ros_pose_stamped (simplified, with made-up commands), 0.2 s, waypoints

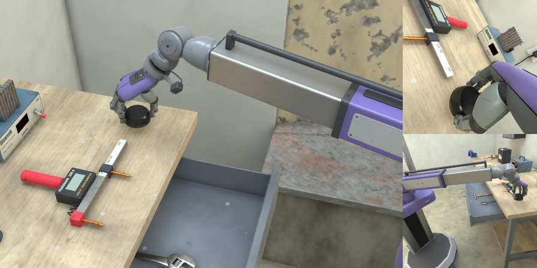R 737 486 938, 14 -7 -99, 31 95 -2, 56, tips 15 11 123, 22 82 123, 4 82 123, -13 75 119, -28 75 108. Camera -246 824 1776, 66 -35 -66, -48 -88 -1
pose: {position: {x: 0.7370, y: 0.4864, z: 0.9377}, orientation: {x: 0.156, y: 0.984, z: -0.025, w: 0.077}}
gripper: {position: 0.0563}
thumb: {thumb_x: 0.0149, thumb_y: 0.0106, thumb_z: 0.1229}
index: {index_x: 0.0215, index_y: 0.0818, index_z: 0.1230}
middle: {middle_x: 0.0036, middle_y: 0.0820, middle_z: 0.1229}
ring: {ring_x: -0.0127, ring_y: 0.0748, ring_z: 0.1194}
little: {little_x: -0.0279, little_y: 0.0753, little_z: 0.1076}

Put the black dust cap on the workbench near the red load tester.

pose: {position: {x: 0.7401, y: 0.4880, z: 0.9092}, orientation: {x: 0.156, y: 0.984, z: -0.023, w: 0.079}}
gripper: {position: 0.0418}
thumb: {thumb_x: 0.0123, thumb_y: 0.0256, thumb_z: 0.1199}
index: {index_x: 0.0204, index_y: 0.0700, index_z: 0.1219}
middle: {middle_x: 0.0040, middle_y: 0.0740, middle_z: 0.1216}
ring: {ring_x: -0.0126, ring_y: 0.0732, ring_z: 0.1192}
little: {little_x: -0.0278, little_y: 0.0753, little_z: 0.1077}
